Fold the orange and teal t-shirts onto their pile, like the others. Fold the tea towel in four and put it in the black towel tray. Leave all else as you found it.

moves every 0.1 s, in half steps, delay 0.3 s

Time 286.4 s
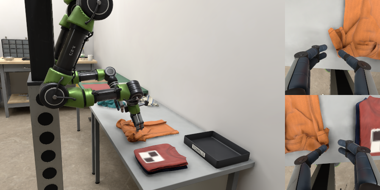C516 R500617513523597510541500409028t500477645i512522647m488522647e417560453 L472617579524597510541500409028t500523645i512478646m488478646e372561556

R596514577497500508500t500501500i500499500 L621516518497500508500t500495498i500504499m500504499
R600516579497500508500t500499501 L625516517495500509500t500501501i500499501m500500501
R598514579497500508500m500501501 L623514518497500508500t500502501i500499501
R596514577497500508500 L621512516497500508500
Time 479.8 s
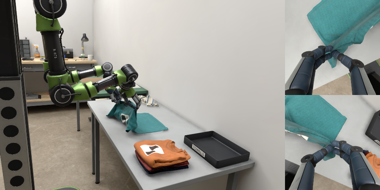C516 R496603548544587524583472451000t500493643i512506645m488507645e411569487 L464613601542590512479523405000t500506643i512493645m488493645e362569585

hold
hold
hold
R482516486500496498500 L479508490500502500500
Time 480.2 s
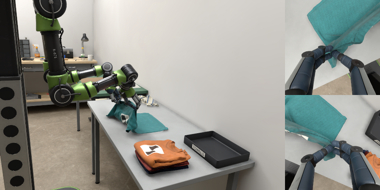C516 R496603548544587524583472451000t500493643i512506645m488507645e411569487 L464613601542590512479523405000t500506643i512493645m488493645e362569585

R464532472498494498500 L458518483502504500500
R449546460496490497500 L439526475
R442552455496490497500 L430532472502506500500
R432562456494490499500 L430540472502506502500
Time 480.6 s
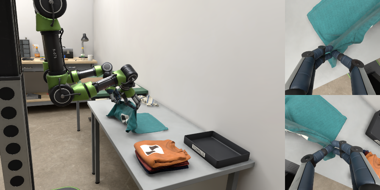C516 R495604547544587524583472452000t500493643i512506645m488507645e411569487 L463614601542590512479523405000t500506643i512493645m488493645e362569585

R423572459492492503500 L430550472500506504500
R417580462493492505500 L432558472501506506500
R413584464493494507500 L434562472501506508500
R418578470495496509500 L441558475
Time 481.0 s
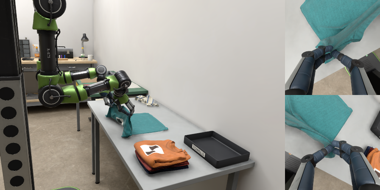C516 R486612541543587525585470457000t500493643i512506645m488507645e401569482 L453619597542590512476524406000t500506643i512493645m488493645e352569582

R423570477495498511500 L449552478499504506500
R429564482495498511500 L456548483499504506500
R436558485493498511500 L462544486499504506500
R454542489495498509500 L475530489
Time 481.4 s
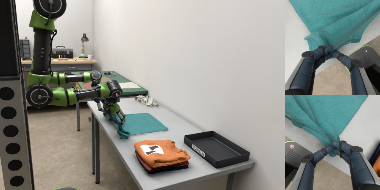C516 R473625535539589523587471461000t500493643i512506645m488507645e391568477 L444628593540591511472523407000t500506643i512493645m488493645e344568580

L485518494
hold
hold
hold
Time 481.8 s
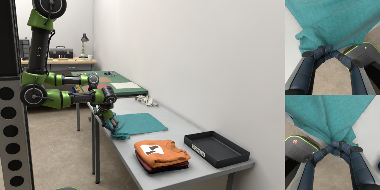C516 R464634533534592520589475462000t500493643i512506645m488507645e386567473 L438634591537592510470522407000t500506643i512493645m488493645e341567579

hold
hold
hold
R498504500 L488500499
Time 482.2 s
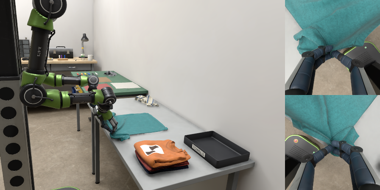C516 R463634533534592520589475463000t500493643i512506645m488507645e386567473 L438635590537592510470522407000t500506643i512493645m488493645e340567579

R500506502500500502500 L480504500
R500510504 L472506501
R500508504498500502500 L470506502
R500506502 L476504501
hold
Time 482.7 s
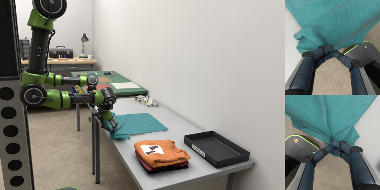C516 R463635533533592520590476463000t500493643i512506645m488507645e386567473 L436635590537592510470522407000t500506643i512493645m488493645e339567579

hold
hold
hold
hold
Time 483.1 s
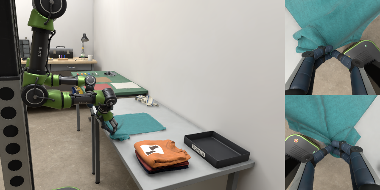C516 R464636534533592520590476463000t500493643i512506645m488507645e387567474 L433636591537592510470522407000t500506643i512493645m488493645e336566578

hold
R500500500
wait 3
R496500500 L498502496i500506498
R494500501t500504499i500498499m500498499 L497502494t500497499i500503499m500503499
R490500501t500495501i500505501m500505501 L495504491t500505502i500496501m500496501
R486500502t500491502i500508501m500507501 L493502489t500509502i500493501m500493501
R484500500t500486502i500513501m500512501 L489502489t500514502i500488501m500488501
R482500498t500493502i500507501m500506501 L486500488t500507502i500494501m500494501
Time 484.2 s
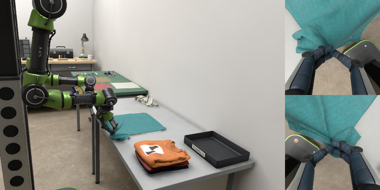C516 R464636534533593519590476463000t500493643i512506645m488507645e388567474 L433636590537592510470522407000t500506643i512493645m488493645e336566578

R479500496t500493501i500508501m500508501 L482500486t500508501i500492501m500493501
R477498495t500495500 L482498486m500495500
R475498493i500504500m500505500 L480496486i500495500
R475494493 L478492486
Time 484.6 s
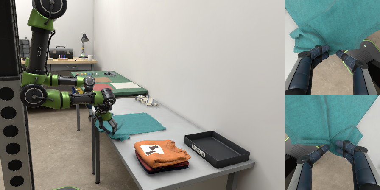C516 R461636534533593519590476463017t500482645i512517646m488516646e386567472 L432637589537592510470522407017t500518645i512484646m488483646e334566578

R475484491m500501500 L476484487
R477468491 L476468489m500499500
R483440492 L483440492
R492418497 L489418495
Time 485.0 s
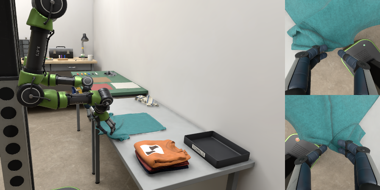C516 R458636533533593519590476463027t500477645i512521646m488522647e384566470 L429636587537592510470522407027t500523646i512479647m488479647e331565578

R496428498 L496428498
R498454500 L498454500
hold
hold
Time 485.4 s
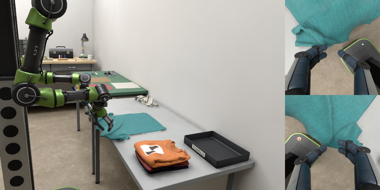C516 R455629532533592520590476463027t500477645i512522646m488522647e381565468 L426629585537592510470522407028t500523646i512478647m488478647e327563577

hold
hold
hold
hold
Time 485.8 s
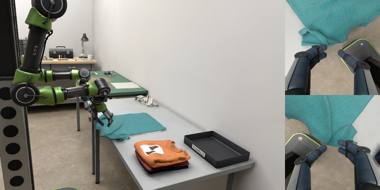C516 R455623532533593519590476463027t500477645i512522646m488522647e380565468 L426624585537592510470522407028t500523646i512478647m488478647e327563577

hold
L502500500
hold
hold
L500500498
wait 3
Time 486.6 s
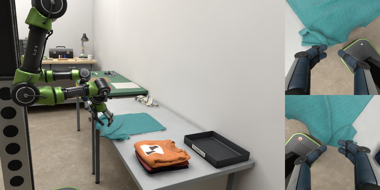C516 R455623532533593519590476463027t500477645i512522646m488522647e380565468 L426624585537592510470522407028t500523646i512478647m488478647e327563577

B503501500
B514505499
B528510499
R505502505500500502500 B542515498
L509504511498500502500 B552518498
R507502507 L507504509 B557520498
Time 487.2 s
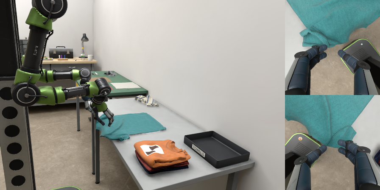C516 R457623533533592520590476463027t500477645i512522646m488522647e382565469 L428623587538592510470522407028t500523646i512478647m488478647e328563579

B557520498
B551518498
B541515499
B528510499
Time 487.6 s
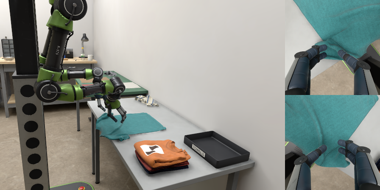C516 R475623550532593520590477462027t500477645i512522646m488522647e397565484 L446624603537593509469521407028t500523646i512478647m488478647e344563593

B513505500
hold
hold
hold
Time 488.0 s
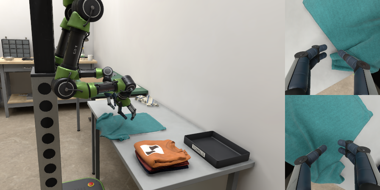C516 R486623561532593519590477462027t500477645i512522646m488522647e410564496 L458624614537593509469521407028t500523646i512478647m488478647e358563606

hold
hold
hold
hold
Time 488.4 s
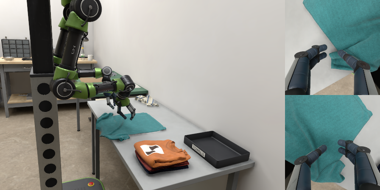C516 R485623560532592520589477462027t500477645i512522646m488522647e410565497 L457623613537592509469522408028t500523646i512478647m488478647e358563607

L498498498
hold
hold
hold
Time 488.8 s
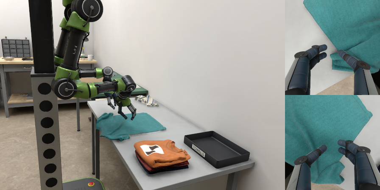C516 R486623561532593519590477462027t500477645i512522646m488522647e411565497 L458624614537593509469521407028t500523646i512478647m488478647e359563607

hold
R528502501501512506500t500502500i500499500m500498500 L527502509497488504500t500499500i500501500m500501500
R557502503499524512500t500505499i500496499m500496499 L556502517491478509500
R583504504500534518500t500501500i500499500m500498500 L582502527487468512500
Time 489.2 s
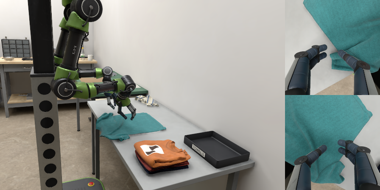C516 R486623560532593520589477462027t500477645i512522646m488522647e411565497 L457624614537593509469522407028t500523646i512478647m488478647e358563607

R593506505500536520500m500501500 L594504531486464514500
R597506505500538520500 L597504533486462514500
R597506503500538520500 L596504531486460514500
R595504503500540520500i500501500 L594502531486460514500
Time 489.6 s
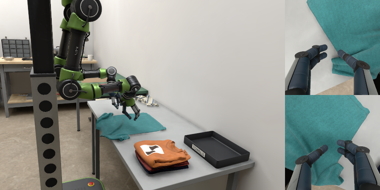C516 R494624561529594516586482452023t500480645i512520646m488520646e415567502 L465624616532594509479516404026t500522646i512479647m488479647e366566608

R595504503500540520500t500499500 L592502529486462514500
R593504503500538520500 L592502529486462514500
R595504503500538520500 L592504529484462514500
R595504503500538520500 L594504531486462514500
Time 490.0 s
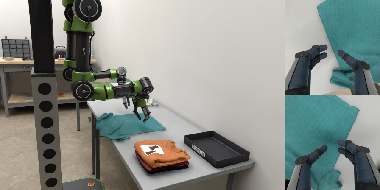C516 R509625561521597511575492435025t500479645i512520646m488521647e429569510 L480625621523597507498508400026t500522646i512479647m488479647e382569612

R595504503500540520500 L594504531486460514500
R595502503500540520500 L592502531485462512500
R591504503500538518500 L588504530485462512500
R571516504500528516500 L571516524489472511500
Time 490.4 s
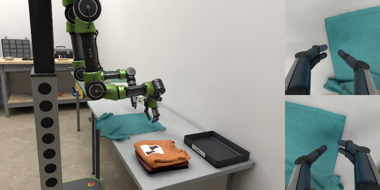C516 R523626562511599508561499421026t500478645i512521646m488521647e444569516 L494626626513599503518500402026t500522646i512479647m488479647e399569616

R549530506497520512500 L550530516491480511500
R529542509497512510500 L531542510495488509500
R519544510497508508500 L521544508497492506500
R511534507 L511532505498496504500
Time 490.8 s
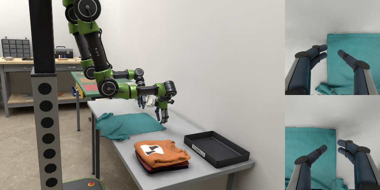C516 R537628563502600507545505411026t500478645i512521646m488521647e459566519 L508628630506600497536495407026t500522646i512479647m488479647e414566621

L506518501498498502500
hold
L500500500
hold
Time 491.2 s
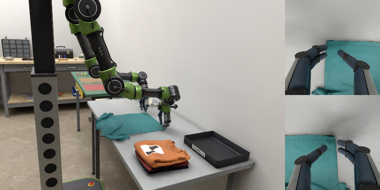C516 R540634564498600505541506409026t500478645i512521646m488521647e466564521 L511634631502600496540495409026t500522646i512479647m488479647e421564624

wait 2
R498508502 L495508507t500501500
R501516506 L493518511
R501522506 L493522511
R500520504 L495522507
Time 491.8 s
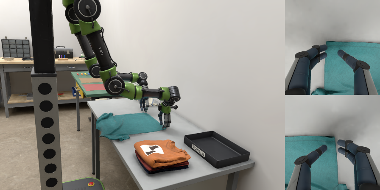C516 R540635564498600505541505409026t500478645i512521646m488521647e466564522 L511635632502600495541495409026t500522646i512479647m488479647e422564624

R498518502 L496518502
R498516500 L498516500t500499500
R496512502t500503499i500498499m500497499 L500510498t500495498i500503499m500503499
R496506502t500503500i500497500m500497500 L500506496t500496500i500503500m500503500
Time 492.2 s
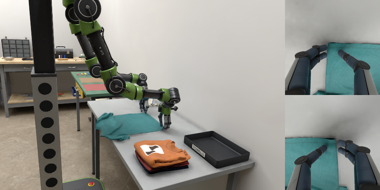C516 R540638565498600505541505409026t500478645i512521646m488521647e468563522 L511637633502600495541495409027t500523646i512479647m488479647e422563625

R497502506t500501500i500499500m500499500 L501502494t500497499
R495500507t500505498i500496499m500496499 L501500492t500494498i500505499m500505499
R495500507t500510497i500492498m500492498 Lt500489496i500509497m500509497
R495500507t500510497i500492498m500491498 L501500492
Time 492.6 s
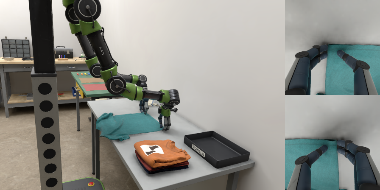C516 R540640565498600505541505409023t500480645i512520646m488519646e468563522 L511640633502600495541495409022t500519645i512481646m488481646e423563625

R497500506t500507498 L501500494t500493498i500506498m500506498
R497498506t500505499i500495499m500495499 L501498492t500496499i500504499m500504499
R497498504t500504499i500496499m500496499 Li500503500m500503500
R497498504t500504499i500496499m500496499 L499498494t500498500i500503500m500503500
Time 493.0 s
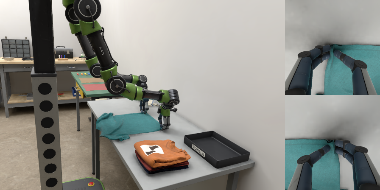C516 R540640566498600505541505409008t500488642i512513645m488513645e468563523 L511640632502600495541495409005t500510642i512488644m488488644e423563624

Ri500497500 L500500496t500498500
Ri500497500m500497500 Lt500497500i500503500m500503500
Rt500503499
Rt500504499i500497499m500496499 Lt500496499i500504499m500503499
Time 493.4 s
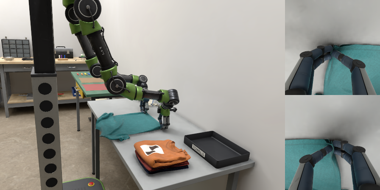C516 R539640567498600505541505409000t500492641i512509644m488509644e468563523 L512640631502600495540495409000t500507641i512492644m488492644e423563624

Ri500496499 Li500505499m500504499
Lt500495499
Rm500496499
Rt500505499 Lt500495498i500505498m500505498
Lt500494498i500506498
Ri500495498m500495498
Rt500506498m500494498
Li500507497m500506498
hold
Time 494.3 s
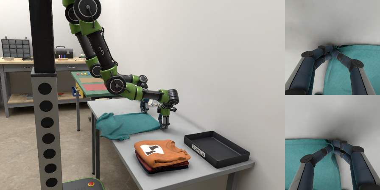C516 R539640567498600505541505409000t500493643i512508645m488508645e468563523 L512640631502600495540495409000t500505643i512492646m488493645e423563624

Ri500494498 Lt500494497
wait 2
R500490498m500494498 L498490502
R504484498 L501482506
R510482501 L507482509
R519488504 L514486512
R523492505i500494498 L520492514
R525496507t500507497 L522496516
R525498507m500494497 L522498516
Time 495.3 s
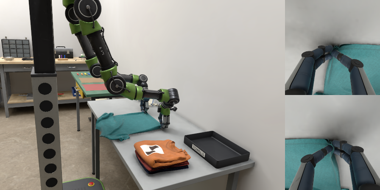C516 R540638567498600505541505409000t500493643i512508645m488508645e468563523 L512638631502600495540495409000t500505643i512492645m488493645e423563624

R525496507 L522498514
R517498504
hold
R502498500
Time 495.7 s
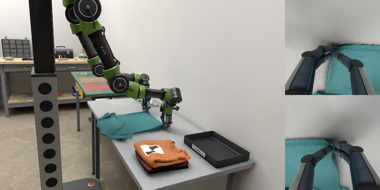C516 R544638568498600505541505409000t500493643i512507645m488507645e472561524 L515638634502600495541495409000t500505643i512492645m488493645e427561626

hold
L498498500
hold
hold
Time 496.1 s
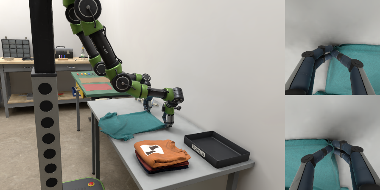C516 R546638569498600505541505409000t500493643i512508645m488507645e475560525 L517638635502600495541495409000t500505643i512492645m488493645e430560627

hold
L498498500
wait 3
R500500496t500506498i500495498m500495498 L498498500
R501502494t500499500i500500499m500500499
R503504490t500492502i500507501m500507501
R503502488t500491502
R504502485t500488502i500511502m500511502
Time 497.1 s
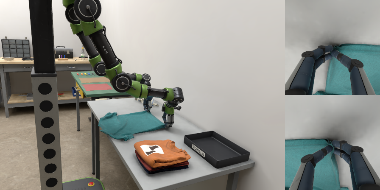C516 R546638569498600505541505409000t500493643i512508645m488507645e475560525 L517638635502600495541495409000t500505643i512492645m488493645e430560627

R504500483t500494501i500506501m500506501
R506496481t500493500i500507500m500507500
R508490479t500497500i500504500m500504500
R503470477t500497500i500504500m500504500
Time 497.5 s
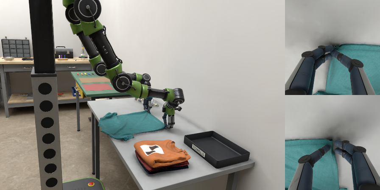C516 R547638567498600505541506409013t500484645i512515646m488514646e475560524 L517638635502600495541495409000t500505643i512492645m488493645e430560627

R496454480i500502500
R469446492
R442448505
R421452515
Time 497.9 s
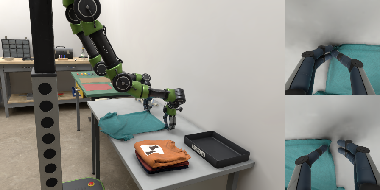C516 R548637564498600505541506409025t500478646i512521647m488521647e476560523 L517638635502600495541495409000t500505643i512492645m488493645e430560627

R410456519
R408456521
R404458524
R399468528
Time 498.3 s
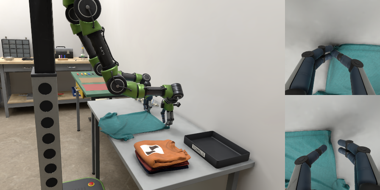C516 R542629564498600505541505409027t500477646i512522647m488522647e467563522 L517638635502600495541495409000t500505643i512492645m488493645e430560627

R387478536
R382486542
R378488545
R376490545
